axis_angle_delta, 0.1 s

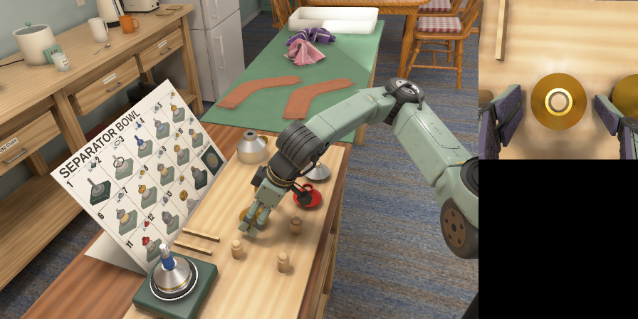R 666 11 39, 42 1 -91, 3 -100 0, 90. Base. Camera 418 532 648, 37 -70 -61, -91 -40 -9

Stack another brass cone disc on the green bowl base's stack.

position: 0.1 0.0 -0.3; rotation: -0.64 0.47 -0.60 0.1
base: 0.0 0.0 0.0
